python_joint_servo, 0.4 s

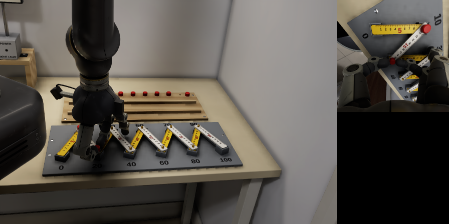R joints 4 36 3 143 20 -2 -31, 377 -2 23, 5 1 -100, 98 18 5, 14, tips 0 -20 156, 30 97 176, 0 17 160, -30 100 173. Torso joints 783. Camera -144 -406 520, 79 35 -50, 45 -89 10
arm.servo_j([0.067, 0.626, 0.048, 2.503, 0.347, -0.043, -0.537])
arm.gripper.move(0.014)
arm.move_thumb(0.000, -0.020, 0.156)
arm.move_index(0.030, 0.097, 0.176)
arm.move_middle(0.000, 0.017, 0.160)
arm.move_ring(-0.030, 0.100, 0.173)
torso.move(0.783)

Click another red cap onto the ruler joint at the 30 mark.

arm.servo_j([0.061, 0.613, 0.042, 2.504, 0.344, -0.031, -0.540])
arm.gripper.move(0.025)
arm.move_thumb(0.000, -0.025, 0.157)
arm.move_index(0.030, 0.116, 0.164)
arm.move_middle(0.000, 0.023, 0.160)
arm.move_ring(-0.030, 0.119, 0.161)
